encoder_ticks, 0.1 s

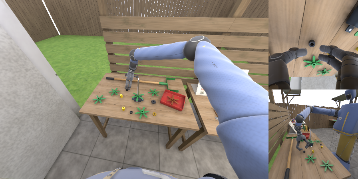R joints 97 12 -113 74 -58 28 -29, 853 97 49, -17 29 -94, -98 -13 14, 34, tips 0 -29 159, 15 27 160, -15 27 160. Torso joints 625. Base. Head 1 43. Camera 141 -2 686, 73 2 -69, 2 -100 0
3150,2180,757,2890,1383,2372,1720,34,0,-29,159,15,27,160,-15,27,160,625,0,0,2048,2062,2537

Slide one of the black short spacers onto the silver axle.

3150,2180,757,2890,1383,2371,1720,34,0,-29,159,15,27,160,-15,27,161,625,0,0,2048,2061,2538
